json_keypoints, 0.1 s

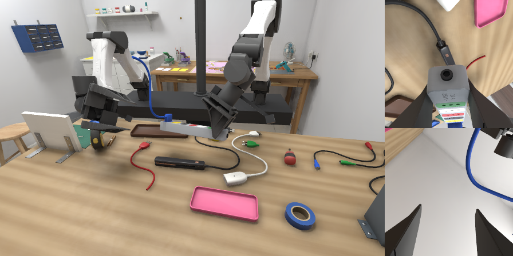R 533 -126 995, 46 88 12, -54 17 82, 72. L 485 123 924, 22 -56 -80, 90 -20 38, 45. Camera 978 141 1227, -85 -17 -50, -17 98 -4
{"right": {"points": [478.1, -231.7, 980.8, 558.2, -134.0, 956.6, 508.1, -117.8, 1032.6]}, "left": {"points": [458.7, 190.2, 1019.4, 514.0, 116.5, 936.0, 455.6, 129.1, 911.1]}}

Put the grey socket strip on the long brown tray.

{"right": {"points": [481.0, -268.7, 998.9, 570.0, -178.5, 977.2, 519.2, -157.8, 1051.7]}, "left": {"points": [429.5, 157.3, 1012.6, 476.9, 86.3, 924.0, 425.9, 94.6, 906.8]}}
